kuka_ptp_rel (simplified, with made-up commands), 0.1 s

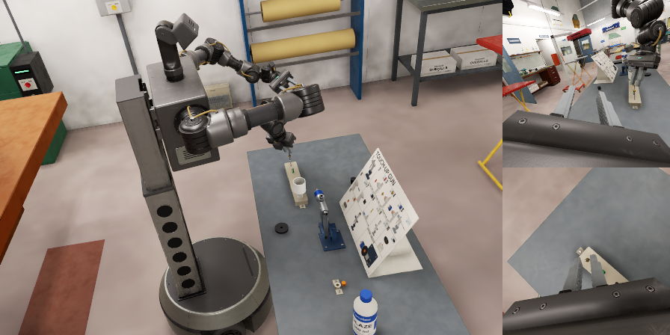R joints 94 1 -119 116 -53 -35 154, 443 26 842, 36 29 -89, 70 -71 5, 16. L joints 69 61 -108 81 32 54 -125, 571 308 968, 27 -96 1, -85 -24 -47, 41. Torso joints 716. Base. Camera 15 -1487 1967, 13 78 -61, 96 -26 -12

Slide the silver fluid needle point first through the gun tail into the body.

R: GRIP(0.0)
